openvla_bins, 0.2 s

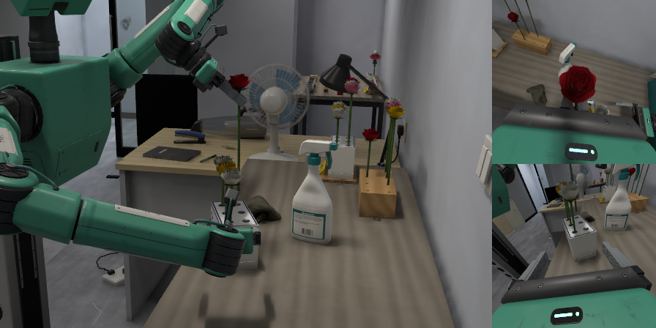R -41 144 1236, 1 -4 100, 100 0 -1, 110. L -13 -152 1399, 74 65 20, 0 30 -95, 5. Base. Camera 630, 1 -96 -29

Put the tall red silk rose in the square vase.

128 128 128 128 128 128 255 125 133 127 128 128 128 14 128 128 128
